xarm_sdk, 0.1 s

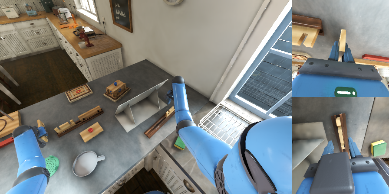R 615 -408 117, 0 1 -100, -89 -45 0, 50. L 690 510 55, 44 16 -88, -34 94 0, 16. Base. Head -19 46. Camera 107 -25 827, 66 -22 -72, -32 -95 0
right.set_servo_cartesian([614.8, -407.5, 116.6, -179.7, 0.6, -63.3])
right.set_gripper_position(451)
left.set_servo_cartesian([690.0, 510.0, 54.6, -179.9, 28.0, -160.2])
left.set_gripper_position(141)
base.move(0.0, 0.0, 0.0)
head.move(-18.5, 46.2)

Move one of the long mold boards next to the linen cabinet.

right.set_servo_cartesian([614.5, -407.7, 116.6, -179.7, 0.6, -63.3])
left.set_servo_cartesian([690.0, 509.1, 51.1, -179.9, 28.0, -159.7])
left.set_gripper_position(0)
base.move(0.1, -0.1, 0.0)
